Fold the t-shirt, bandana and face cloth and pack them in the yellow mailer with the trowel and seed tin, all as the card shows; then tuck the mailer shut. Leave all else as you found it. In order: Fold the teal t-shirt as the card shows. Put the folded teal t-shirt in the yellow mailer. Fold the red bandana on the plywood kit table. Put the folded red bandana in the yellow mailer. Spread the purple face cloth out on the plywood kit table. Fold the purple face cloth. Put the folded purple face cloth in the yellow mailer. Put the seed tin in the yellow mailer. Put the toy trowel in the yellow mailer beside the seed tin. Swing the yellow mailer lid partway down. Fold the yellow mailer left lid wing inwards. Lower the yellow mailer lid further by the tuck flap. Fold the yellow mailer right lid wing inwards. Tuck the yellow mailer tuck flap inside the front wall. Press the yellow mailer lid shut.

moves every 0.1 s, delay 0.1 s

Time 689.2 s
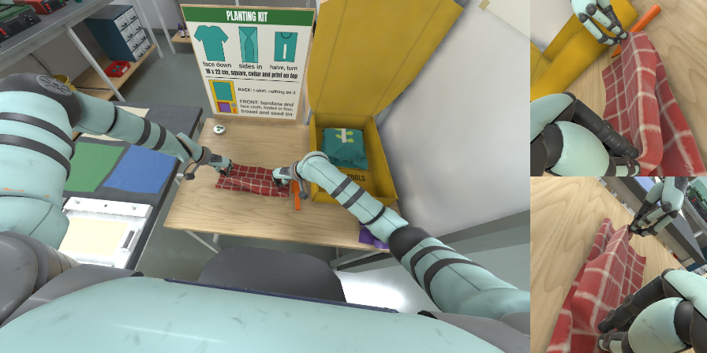C558 R512649337498600505411496545000t513534605i519543606m503543605e583607271 L460649350502600506402503478000t512468605i518458606m504459605e408545316 E507555

R495496476498505501500 L495495474499495499500
R496497477498504500500 L495495475499495499500
R496497478499504500500 L495496476498495499500
R496497480499504501500 L495497479498496500500
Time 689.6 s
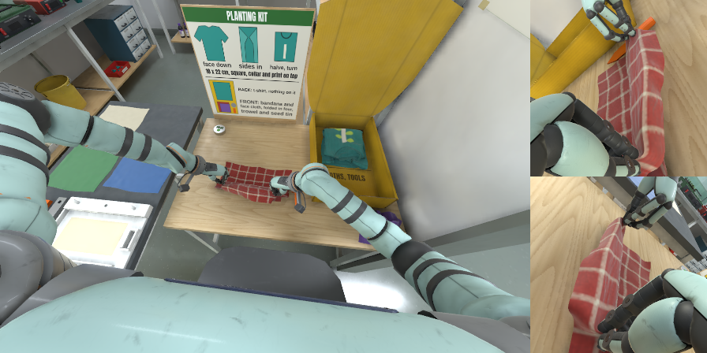C558 R510648327498600503415496552000t513534605i519543606m503543605e584611264 L458646339503600504404504471000t512468605i518458605m504459605e397545310 E507555

R497498482499503501500e497508485 L496497482499497500500
R498499485499502501500 L498498485499497500500
R498498489499502500500 L498499487499498500500
R499498493
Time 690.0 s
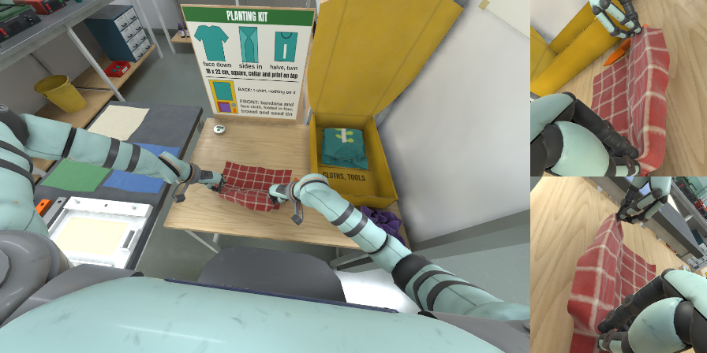C558 R509648320497600503417496556000t513534605i519543606m503543605e584614258 L456646332503600502406503466000t512468605i518458605m504459605e391547304 E507555

L500498498
hold
hold
hold
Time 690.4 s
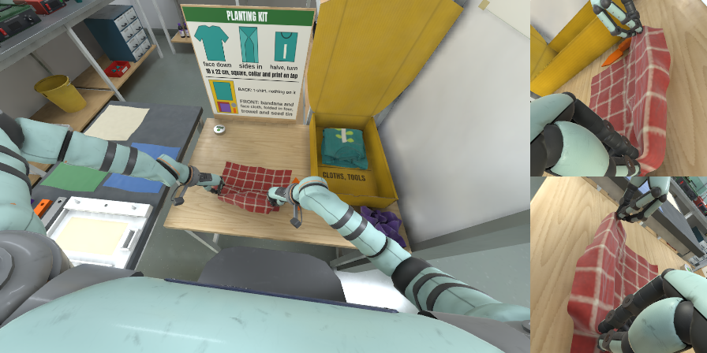C558 R508647317497600502418497557000t513534605i519542606m503543605e583615257 L456646330503600501406503465000t512468605i518458605m504459605e390547303 E507555

R501499499
R501499500 L501499500
R502500503 L501499503
R502500507 L502500507
R503500510501499500500 L503500510501500500500
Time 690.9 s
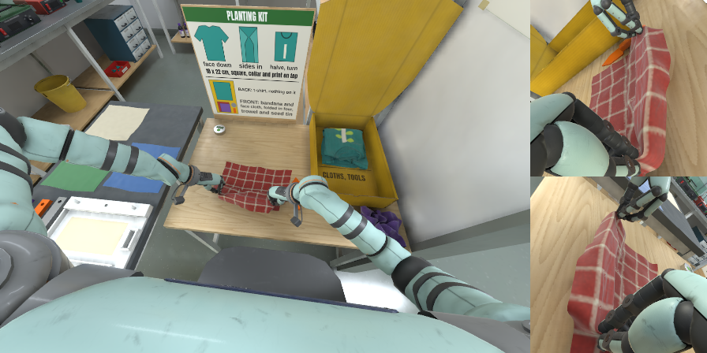C558 R508648319497600502418497557000t513534605i519543606m503543605e584614257 L456646331503600501406503465000t512468605i518458605m504459605e390547304 E507555

R503501511 L503501511501501500500
R503502512 L503502513
R503502515501499500500 L504502515501501500500
R504502516 L504502516
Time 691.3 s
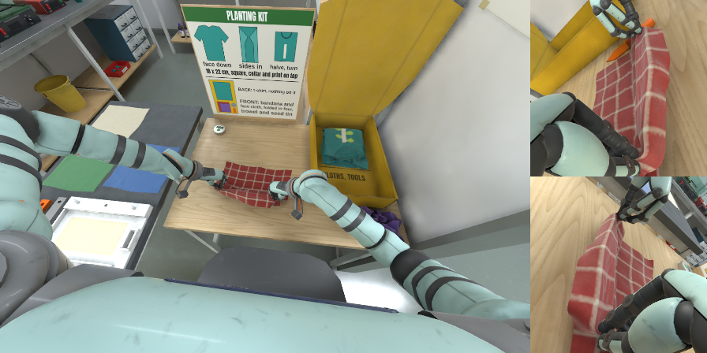C558 R509649325497600502417496556000t513534605i519542606m503543605e583613261 L457647337503600502406503466000t512468605i518458605m504459605e394547307 E507555

R505502517501498500500 L504502517501502501500
R505503518501498499500 L505502518
R505503518501498499500 L505503519501502500500
R505503518501498500500 L504504519501503500500
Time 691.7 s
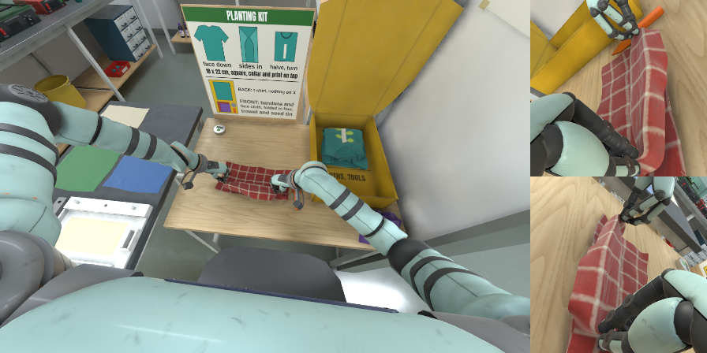C558 R511651333498600503416497554000t513534605i519543606m503543605e583610266 L459649345503600503405503468000t512468605i518458605m504459605e401547312 E507555

R504503518501497500500 L503504519501503501500
R504503518501497500500 L503504519501503501500
R505503517501497500500 L503504517501502500500
R505503516 L504505516501502500500
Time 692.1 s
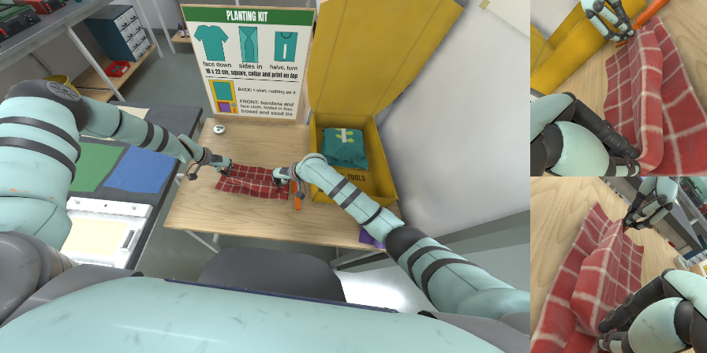C558 R513653341498600504413496550000t513534605i519543606m503543605e581607272 L461652354502600504404503473000t512468605i518458606m504459605e410548317 E507555

R504504515501498499500 L503505516501502501500
R504505514501498499500 L503505514501502501500
R504504513501498499500 L503505513502502500500
R504504510 L502505511
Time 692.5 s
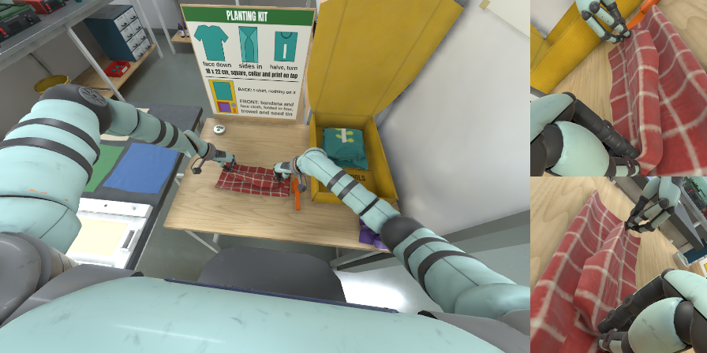C558 R514656348499600505412497547000t513534605i519543606m503543605e579605277 L462655361502600505403503476000t512468605i518458606m504459605e417551320 E507555

R503504508501499500500 L502505509501501500500
R503503507 L502504507501501501500
R503502505501499500500 L501502505
hold
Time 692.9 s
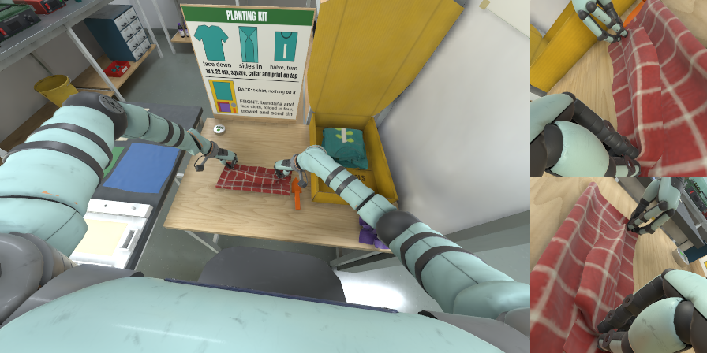C558 R515658353499600506411496546000t513534605i519543606m503543605e576603280 L463657365502600506403503478000t512468605i518458606m504459605e421555320 E507555

R501499499
L500498499
hold
L500498498
R501497496 L499496497
R500495494 L499494496
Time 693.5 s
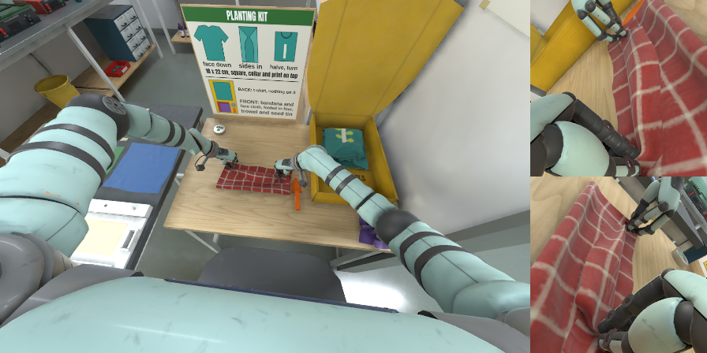C558 R516658353499600507411496545000t513534605i519543606m503543605e576603281 L463658366502600506403503477000t512468605i518458606m504459605e422556321 E507555

R500493492 L499492494
R500492491 L499491493
R500491491 L499490493
R500491490 L499490492
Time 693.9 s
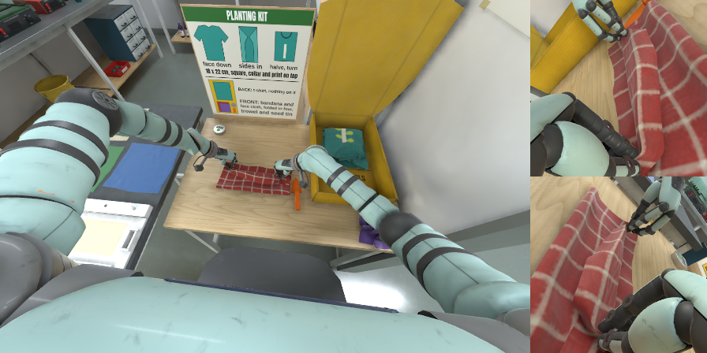C558 R515656351499600507411496545000t513534605i519543606m503543605e578603279 L463655364502600506403503477000t512468605i518458606m504459605e420553320 E507555

R500491489 L499490490
R500491488 L498490490
R500492486 L498490489
R499492485 L498491488
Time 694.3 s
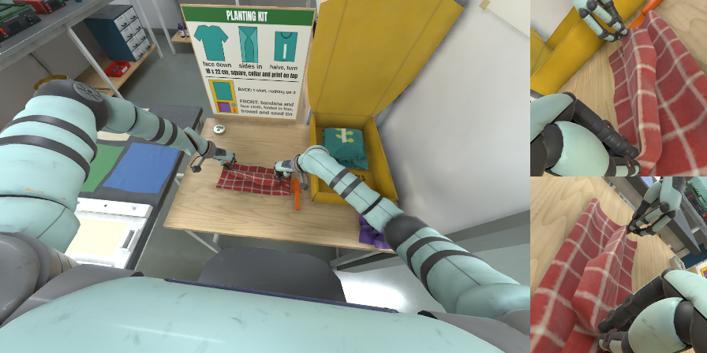C558 R515652347499600507411496545000t513534605i519543606m503543605e581604277 L462652360502600506403503477000t512468605i518457606m504459605e416549320 E507555

R499493484 L498491486
R499494482499501500500 L497490484499499500500
R498494480499502500500 L497491483
R498495480e503507488 L497492484499499499500
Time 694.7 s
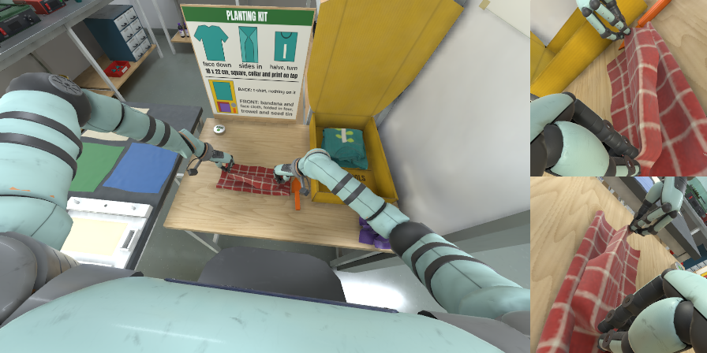C558 R514649341498600506411496546000t513534605i519543606m503543605e584605274 L461648355502600506403503476000t512468605i518457606m504459605e411545318 E507555

R498496482499501500500 L498494487499498499500
R499497486 L499497492
R500499493 L499500499500501500500
R502502500 L501504505
